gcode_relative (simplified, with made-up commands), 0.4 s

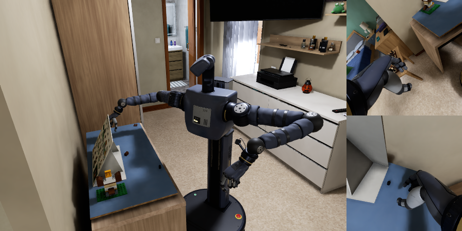R 281 -705 876, 16 19 -97, 72 -70 -2, 23, tips 15 20 125, 15 73 126, 6 43 74, -10 41 66, -22 39 60. L 388 334 934, 0 0 -100, -87 50 0, 43, tips 15 -18 125, 24 -75 125, 6 -76 125, -10 -40 66, -22 -39 60. Base. Camera 1202 710 1681, -69 -60 -40, -63 77 -5

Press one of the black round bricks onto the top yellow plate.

T1 G91 G1 X61.4 Y8.5 Z-42.1 A0.1 B-1.0 C5.8 S22.9
